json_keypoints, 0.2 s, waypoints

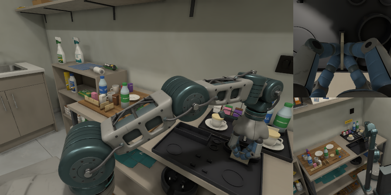R 726 -195 913, 0 0 -100, 90 -44 0, 8, tips 0 -13 157, 14 0 157, 0 14 157, -14 0 157. Base. Camera 167 -347 1319, 54 75 -39, 82 -57 3
{"arm": {"points": [725.6, -195.3, 1032.7, 713.1, -188.8, 912.7, 738.6, -201.4, 912.7], "thumb": [0.0, -13.5, 157.1], "index": [14.1, 0.0, 156.7], "middle": [0.0, 13.9, 156.8], "ring": [-13.9, 0.0, 156.7]}, "base": [0.0, 0.0, 0.000]}

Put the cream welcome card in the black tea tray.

{"arm": {"points": [725.6, -195.8, 1032.4, 716.7, -191.1, 912.4, 734.7, -200.0, 912.5], "thumb": [0.0, -9.5, 155.1], "index": [9.1, 0.0, 153.7], "middle": [1.0, 6.9, 152.8], "ring": [-8.9, 0.0, 154.7]}}
